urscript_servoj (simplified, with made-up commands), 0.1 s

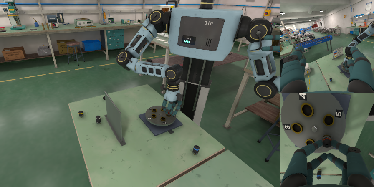R joints 37 30 -78 121 -139 92 110, 291 -32 79, 3 8 -100, -89 46 1, 18, tips 19 -18 131, 19 17 131, -19 6 127, -19 -6 127. L joints -1 22 61 135 -57 99 -128, 309 290 476, 49 -87 -7, -87 -47 -16, 112, tips 19 66 131, 19 -66 131, -19 -66 131, -19 66 131. Torso joints 794. Base. Camera 975 134 596, -76 -40 -51, -47 88 2
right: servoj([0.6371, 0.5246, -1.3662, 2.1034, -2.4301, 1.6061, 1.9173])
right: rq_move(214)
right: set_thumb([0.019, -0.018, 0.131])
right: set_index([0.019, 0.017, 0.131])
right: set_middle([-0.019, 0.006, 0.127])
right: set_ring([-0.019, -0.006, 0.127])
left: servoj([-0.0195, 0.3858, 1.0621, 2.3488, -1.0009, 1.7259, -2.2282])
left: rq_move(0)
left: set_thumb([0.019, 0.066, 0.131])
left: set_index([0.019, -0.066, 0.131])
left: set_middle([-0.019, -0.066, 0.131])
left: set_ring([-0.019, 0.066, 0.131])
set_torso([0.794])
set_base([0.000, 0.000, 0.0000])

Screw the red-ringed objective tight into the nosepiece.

right: servoj([0.5177, 0.4909, -1.2599, 2.1042, -2.5561, 1.6988, 2.4303])
right: rq_move(248)
right: set_thumb([0.019, -0.006, 0.127])
right: set_index([0.019, -0.001, 0.124])
right: set_middle([-0.019, 0.002, 0.125])
right: set_ring([-0.019, -0.002, 0.125])
set_base([0.000, 0.000, -0.0001])
